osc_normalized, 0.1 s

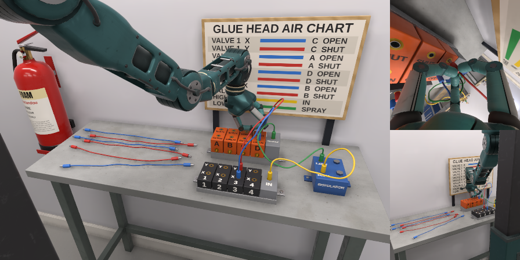R 602 -225 102, 16 -60 -79, 23 -75 62, 5, tips 0 -4 131, 13 8 138, -11 7 137. Base. Camera -189 -326 534, 80 35 -48, 37 -93 -5

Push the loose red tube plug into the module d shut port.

[-0.002, 0.010, -0.004, 0.033, 0.006, -0.001, 1.00, 0.000, 0.000, 0.000, 0.000, 0.000, 0.000, 0.000, 0.000, 0.000, 0.000, 0.000, 0.000]
